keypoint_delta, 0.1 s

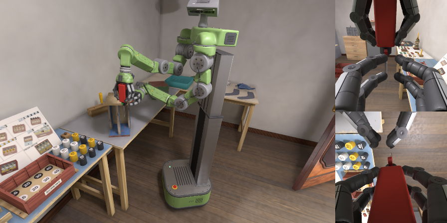R -235 412 918, -8 98 -20, 94 0 -35, 35, tips 17 -26 145, 18 25 145, -18 26 146, -18 -23 145. L -225 458 983, -35 0 -94, -94 0 35, 11, tips 18 14 147, 18 -14 146, -18 -14 147, -18 14 146. Base. Camera 1620, 2 47 88, 100 -5 0

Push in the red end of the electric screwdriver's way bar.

R500499500513500495485500505t501540479i500448466m500446465r500550467 L499500498496500501505500498t500500500i500500500m500500500r500500500 B500500500
